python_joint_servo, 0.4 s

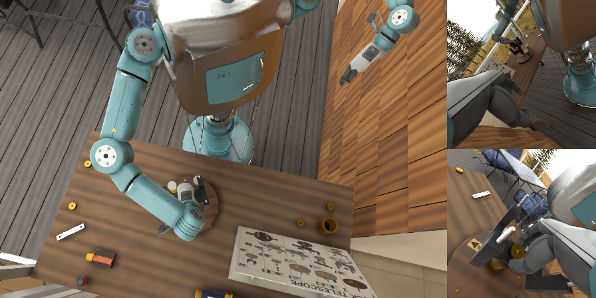R joints 65 44 -74 77 98 -106 -131, 395 -294 144, 0 0 -100, -97 26 0, 34, tips 15 21 125, 24 70 126, 6 70 125. L joints 62 115 -68 128 130 -58 -68, 253 380 307, 0 0 -100, -35 94 0, 33, tips 15 -14 124, 15 -80 125, 6 -44 74. Torso joints 402. Base. Camera 593 -265 1122, -31 16 -94, 40 92 2
right.servo_j([1.127, 0.762, -1.298, 1.347, 1.714, -1.849, -2.287])
right.gripper.move(0.034)
right.move_thumb(0.015, 0.021, 0.125)
right.move_index(0.024, 0.070, 0.126)
right.move_middle(0.006, 0.070, 0.125)
left.servo_j([1.084, 2.004, -1.190, 2.238, 2.277, -1.014, -1.192])
left.gripper.move(0.033)
left.move_thumb(0.015, -0.014, 0.124)
left.move_index(0.015, -0.080, 0.125)
left.move_middle(0.006, -0.044, 0.074)
torso.move(0.402)
base.move(0.000, 0.000, 0.000)

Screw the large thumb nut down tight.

right.servo_j([1.021, 0.910, -1.181, 1.420, 1.852, -1.579, -1.843])
right.gripper.move(0.016)
right.move_thumb(0.017, 0.036, 0.122)
right.move_index(0.023, 0.060, 0.124)
right.move_middle(0.006, 0.063, 0.124)
left.servo_j([1.085, 2.005, -1.190, 2.238, 2.278, -1.014, -1.193])
left.move_index(0.016, -0.080, 0.125)
